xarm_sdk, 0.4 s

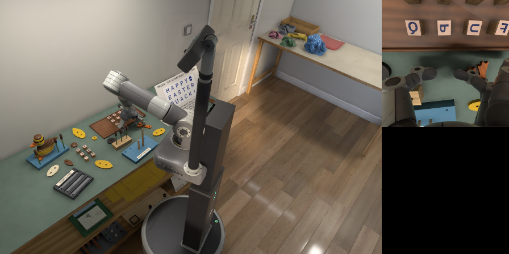R 543 -192 842, -2 -4 -100, -35 -94 4, 32, tips 0 -29 158, 30 122 159, 0 27 160, -30 95 176. Base. Camera -350 1008 2202, 26 -70 -67, -90 -42 8
arm.set_servo_cartesian([542.7, -192.5, 841.6, 177.8, 0.1, -20.6])
arm.set_gripper_position(181)
arm.move_thumb(0.0, -29.0, 158.1)
arm.move_index(30.3, 122.0, 159.5)
arm.move_middle(0.0, 26.7, 160.2)
arm.move_ring(-30.3, 95.2, 176.2)
base.move(0.0, 0.0, 0.0)

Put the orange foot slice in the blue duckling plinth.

arm.set_servo_cartesian([520.6, -161.5, 835.0, 180.2, -0.1, -20.9])
arm.set_gripper_position(180)
arm.move_thumb(0.0, -28.6, 158.3)
arm.move_index(30.3, 126.1, 155.4)
arm.move_middle(0.0, 26.8, 160.6)
arm.move_ring(-30.3, 80.2, 182.2)
